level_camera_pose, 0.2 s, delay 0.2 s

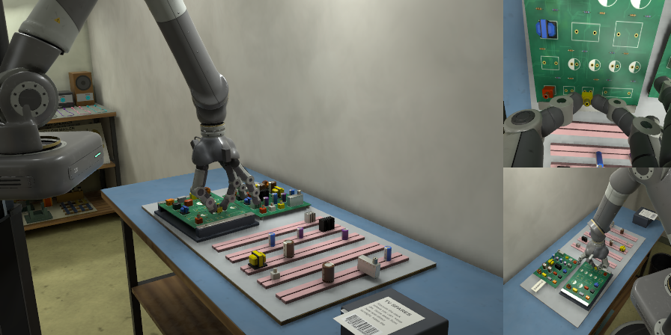R -98 420 1197, 2 100 1, 83 -2 56, 10, tips 0 -18 176, 30 94 176, 0 15 177, -30 95 176. Base. Camera 1301, -1 27 96, 100 3 0
R476605549502600501583498556010t500500500i500500500m500500500r500500500 B500500500

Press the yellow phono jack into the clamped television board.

R476608549501600500583500556000t500510496m500486495
